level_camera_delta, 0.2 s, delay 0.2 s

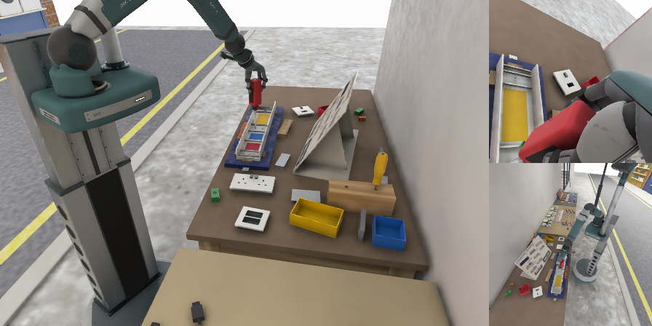R 31 482 1315, -1 100 1, 76 0 65, 35, tips 16 20 124, 24 70 126, 6 71 125. Base. Camera 688, -2 54 84, 100 3 0

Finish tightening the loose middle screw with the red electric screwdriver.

R500503500500500500485t505541484i497479494m499480492 B500500500
